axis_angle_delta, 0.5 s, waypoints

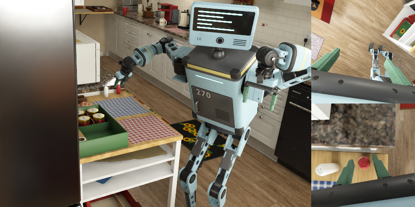R 135 -710 65, -4 -50 -87, -100 8 0, 45. L 350 357 326, 0 0 -100, 0 -100 0, 110. Base. Camera 1654 837 848, -72 -57 -39, -64 76 6

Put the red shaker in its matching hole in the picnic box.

right position: 0.0 0.1 0.1; rotation: -0.06 0.26 0.96 0.7; gripper: 0.0
left position: 0.0 0.0 0.0
base: 0.0 0.0 0.0
